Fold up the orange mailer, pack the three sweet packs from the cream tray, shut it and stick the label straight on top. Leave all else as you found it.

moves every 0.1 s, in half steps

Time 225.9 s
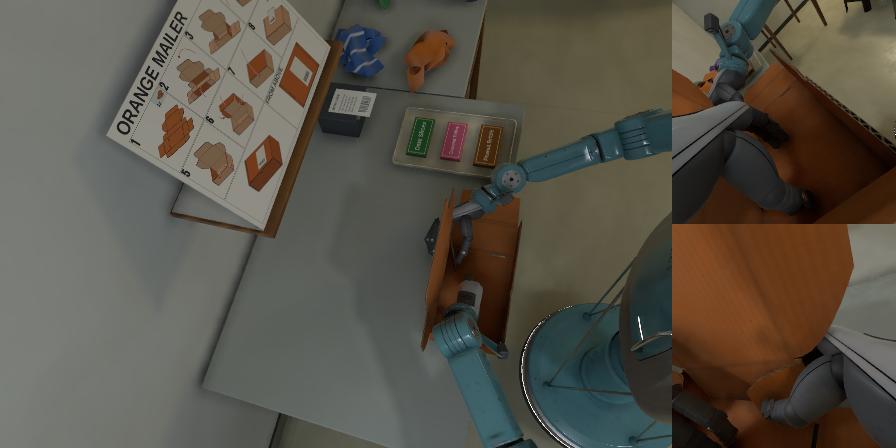C563 R511770350476542413403500526030t515522624i521567624m504568624e616739398 L520775320500600501474501403070t515495624i521410626m504411625e536722231

R494502504t500506499i500497500m500497500 Lt498499500
R494502504t500507499i500496500m500497500
R494502502t501508499i500496500m500496500 Li500501500m499493501
Rt501508499i500495499m500496500
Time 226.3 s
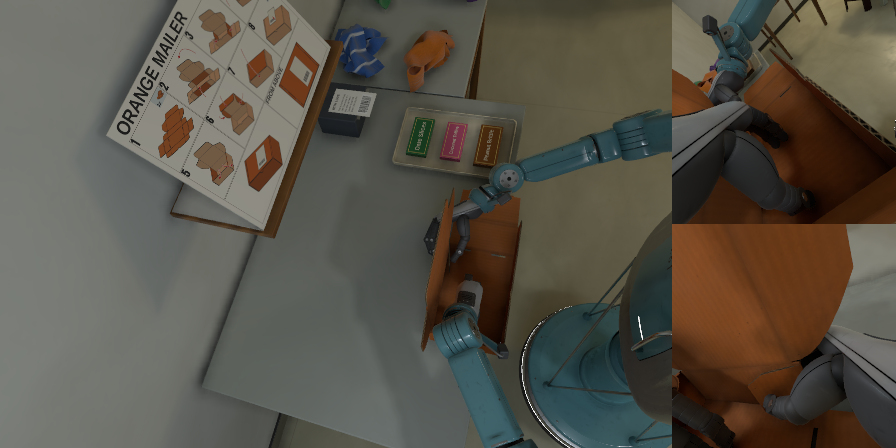C563 R510770350476542413403500526020t516528623i521562624m504564624e615739398 L520775320499600501474501403070t515495624i521411626m504410625e536722231

Rt501508499i500495499m500496500
Rt500509498i500494499m500496499
Rt500510498i500494499m500496499
Rt501510497i500494499m500495499 Lt498500500
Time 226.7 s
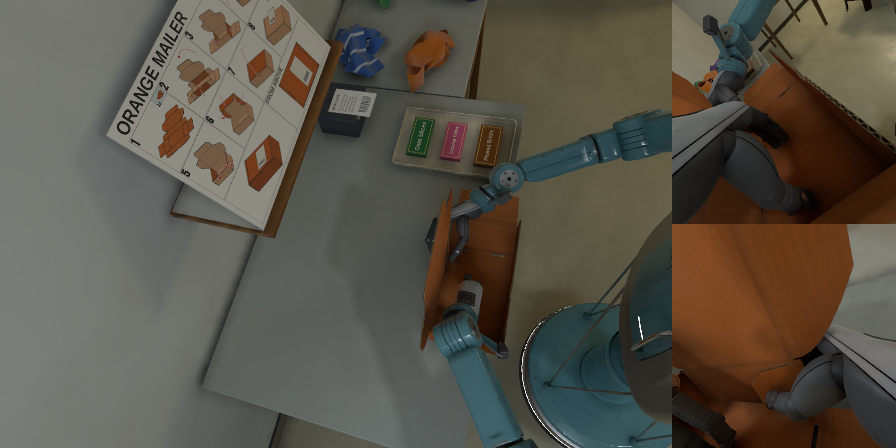C563 R510770350477542413403500526010t516533623i521556623m504560624e615739398 L520775320499600501474501403069t515495624i521411626m504410625e536722231

Rt499497502i500508502m500504501
Rt499492502i500514503m500509502
R498500504t499485502i500520502m500514502
Rt500480500i500517500m500516500
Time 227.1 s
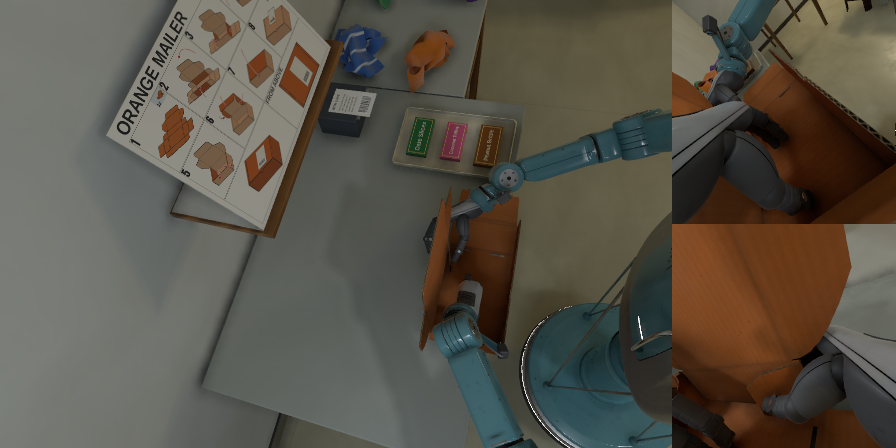C563 R510770351476542413404500526033t515522625i521571626m504569626e615739398 L520775320499600501474501403069t515495624i521411626m504410625e536722231

R498502504t500475499i500516500m500517500
R500502508t500479498 Lm500494501
R503500524t500486498i500506500m500507500 Lt498501501
R507502542t500499500
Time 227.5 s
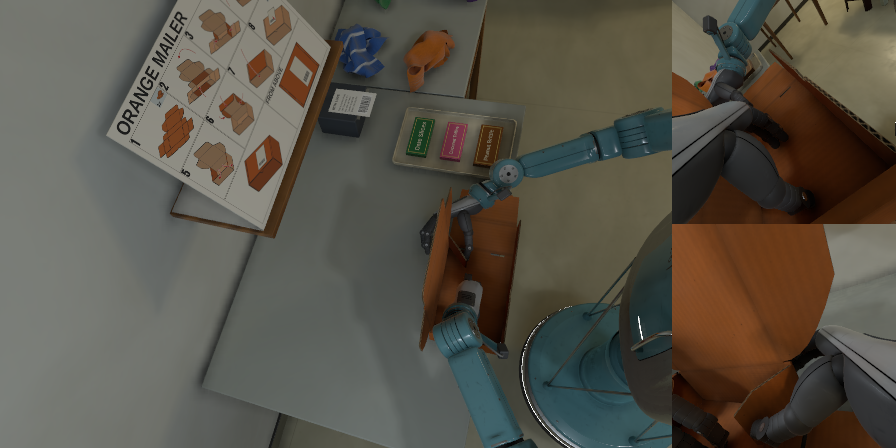C563 R510770354476542413403500526071t515499623i521584626m504584625e615738399 L520775321499600501474501403070t515495625i521411626m504410626e536722231

R508502558t500508501 Lt498501500
R512502564t500510501 Lt499501500m500497500
R522500573 Lt500494500i500504500m500502500
R534498577 Lt500487500i500508500m500505500
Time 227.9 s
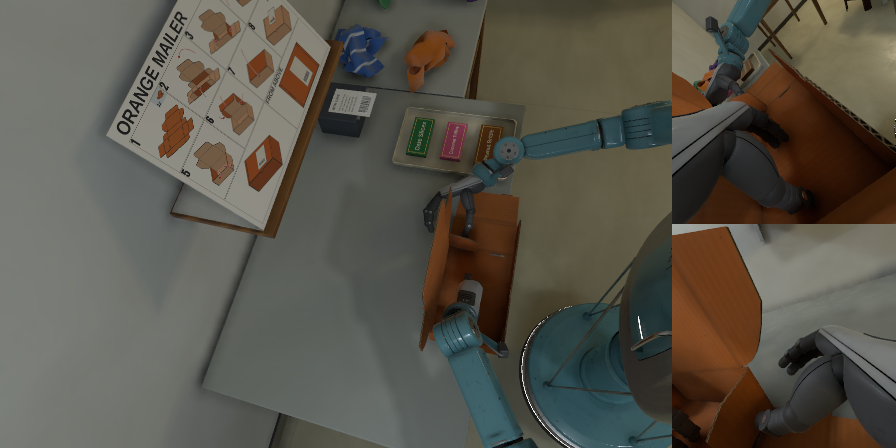C563 R514770369476542413404500526062t515508624i521584625m504585625e618737402 L520775321499600500474500403069t515495625i521413626m504410625e536722232

R556496572 Lt501484499i500509500m500506499
R576494558t500501500 Lt500486500
R591498531 Lt500491500i500503500m500502500
R598500505e596478513 Lt500497500i500501500m500499501
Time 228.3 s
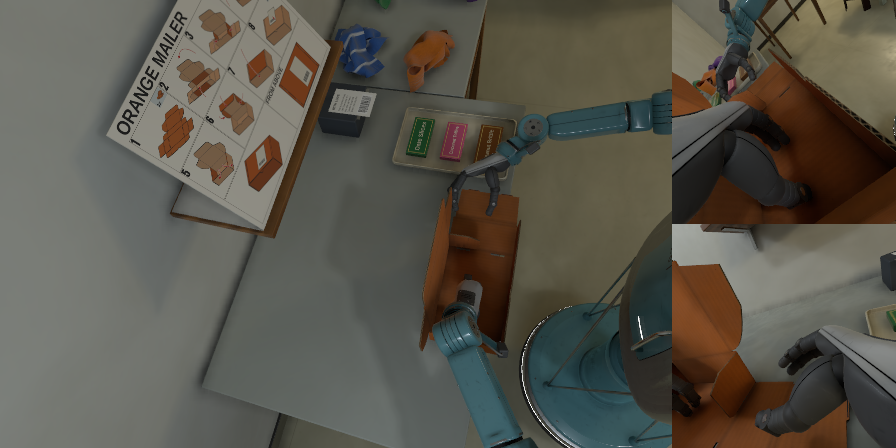C563 R531769379476543413404500526061t515509624i521584625m504585625e633734407 L520775321499600500474500403058t515488625i521417626m504415625e536722232

R600502487e596476505 Lt500501500i500498500m500498501
R599502479e594476495 Lt500502500i500497500m500498500
R599502477e592476487 Lt500503500
R599502475e589474478 Lt500504500i500496500m500497500
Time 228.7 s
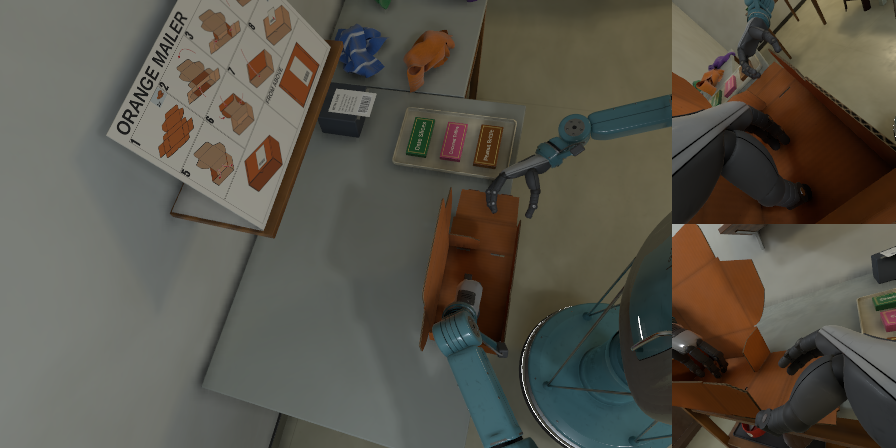C563 R553769375476543413404500527061t515509624i521584625m504585625e653728407 L520775321499600500474500403059t515489625i521417626m504413625e536722232

R599504475e587472472
R589502470 Lt500505500i500495500
R557502458
R522502445
